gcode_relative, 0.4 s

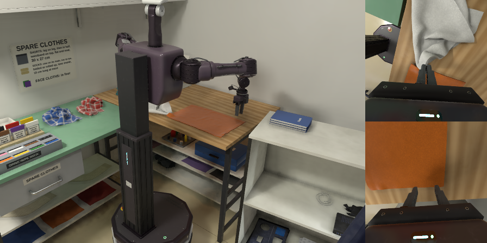R 555 -235 880, -6 0 -100, 100 1 -6, 44. L 362 229 912, 0 -1 -100, 94 33 0, 3. Base. Camera -1022 -1108 1661, 69 58 -43, 66 -76 2

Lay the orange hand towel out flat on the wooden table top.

T2 G91 G1 X-36.4 Y-1.9 Z-15.2 A-3.3 B-5.7 C-8.3 S0.0
